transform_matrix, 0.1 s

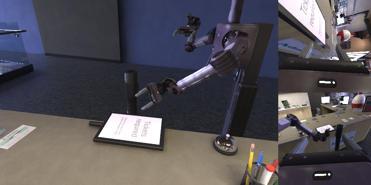R 362 33 1236, 33 91 -24, 94 -34 1, 110. L 567 481 938, 62 75 -23, 41 -5 91, 72. Camera 418 1261 1363, 18 -89 -42, -98 -20 -1
right matrix: 0.077 0.939 0.334 0.362 0.226 -0.343 0.912 0.033 0.971 0.005 -0.239 1.236; gripper: 0.110
left matrix: -0.669 0.408 0.621 0.567 0.661 -0.054 0.748 0.481 0.339 0.911 -0.234 0.938; gripper: 0.072

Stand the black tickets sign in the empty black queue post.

right matrix: 0.076 0.940 0.333 0.362 0.225 -0.342 0.912 0.033 0.971 0.006 -0.237 1.236
left matrix: -0.755 0.275 0.595 0.570 0.614 -0.023 0.789 0.474 0.230 0.961 -0.151 0.923; gripper: 0.070
